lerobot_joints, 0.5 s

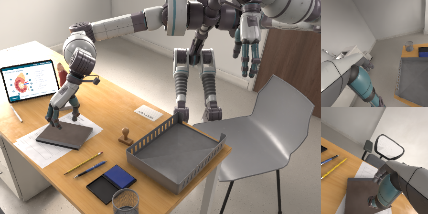R joints 46 78 -6 103 46 -81 65, 677 -683 80, 0 0 -100, 64 -77 0, 50, tips 22 23 153, 30 93 154, 6 94 154. L joints 142 28 -77 104 72 -97 72, 741 -20 388, 0 0 -100, -100 0 0, 119, tips 22 14 152, 30 -130 154, 6 -130 154. Torso joints 283. Camera 1659 -387 839, -82 8 -57, 6 100 4
{"right_j1.pos": 46.3, "right_j2.pos": 77.8, "right_j3.pos": -5.6, "right_j4.pos": 102.8, "right_j5.pos": 46.1, "right_j6.pos": -80.9, "right_j7.pos": 64.8, "right_grip.pos": 42, "right_thumb_x.pos": 21.5, "right_thumb_y.pos": 22.6, "right_thumb_z.pos": 152.8, "right_index_x.pos": 29.7, "right_index_y.pos": 93.1, "right_index_z.pos": 154.4, "right_middle_x.pos": 5.9, "right_middle_y.pos": 93.5, "right_middle_z.pos": 154.3, "left_j1.pos": 141.6, "left_j2.pos": 28.5, "left_j3.pos": -76.7, "left_j4.pos": 103.9, "left_j5.pos": 72.4, "left_j6.pos": -97.0, "left_j7.pos": 72.2, "left_grip.pos": 100, "left_thumb_x.pos": 21.5, "left_thumb_y.pos": 13.5, "left_thumb_z.pos": 151.9, "left_index_x.pos": 29.9, "left_index_y.pos": -129.6, "left_index_z.pos": 153.6, "left_middle_x.pos": 5.8, "left_middle_y.pos": -130.2, "left_middle_z.pos": 154.5, "t1.pos": 282.8}

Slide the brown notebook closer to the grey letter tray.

{"right_j1.pos": 45.9, "right_j2.pos": 74.1, "right_j3.pos": -8.5, "right_j4.pos": 104.3, "right_j5.pos": 40.0, "right_j6.pos": -83.2, "right_j7.pos": 71.3, "right_grip.pos": 43, "right_thumb_x.pos": 21.6, "right_thumb_y.pos": 22.5, "right_thumb_z.pos": 152.8, "right_index_x.pos": 29.7, "right_index_y.pos": 93.1, "right_index_z.pos": 154.4, "right_middle_x.pos": 5.9, "right_middle_y.pos": 93.2, "right_middle_z.pos": 154.5, "left_j1.pos": 141.6, "left_j2.pos": 28.5, "left_j3.pos": -76.7, "left_j4.pos": 103.9, "left_j5.pos": 72.4, "left_j6.pos": -97.0, "left_j7.pos": 72.2, "left_grip.pos": 100, "left_thumb_x.pos": 21.5, "left_thumb_y.pos": 13.5, "left_thumb_z.pos": 151.9, "left_index_x.pos": 29.9, "left_index_y.pos": -129.6, "left_index_z.pos": 153.6, "left_middle_x.pos": 5.8, "left_middle_y.pos": -130.2, "left_middle_z.pos": 154.5, "t1.pos": 282.8}
